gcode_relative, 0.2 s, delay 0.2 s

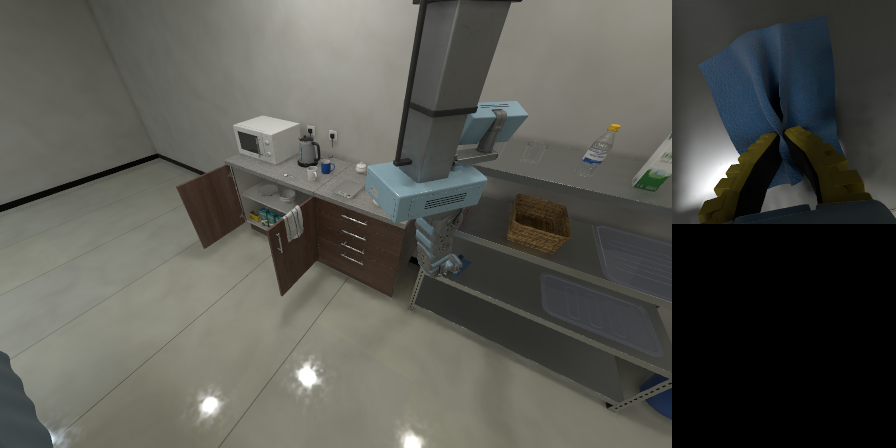R 650 246 509, 48 34 -81, 58 -81 0, 1. Base. Camera -483 -564 1816, 27 74 -62, 94 -34 0

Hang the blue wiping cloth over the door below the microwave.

G91 G1 X-4.3 Y-3.5 Z13.0 A0.0 B0.0 C0.0 S0.8
